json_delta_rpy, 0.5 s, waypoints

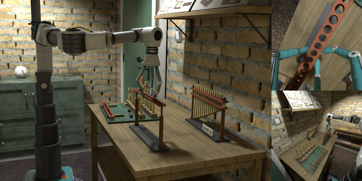R 508 -512 1016, -3 0 -100, 100 5 -3, 34, tips 0 -30 200, 19 11 198, -15 11 199. Base. Camera 65 -1854 1333, 26 94 -20, 96 -26 1

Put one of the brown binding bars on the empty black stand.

{"arm": {"position": {"x": -0.1, "y": 0.3, "z": -9.8}, "grip": 0.11, "thumb": {"thumb_x": 0.0, "thumb_y": 7.6, "thumb_z": -1.8}, "index": {"index_x": -0.5, "index_y": -3.0, "index_z": -0.6}, "middle": {"middle_x": 3.1, "middle_y": -7.0, "middle_z": -1.8}}, "base": {"forward": 0.8, "left": 0.3, "turn_left": 0.0}}
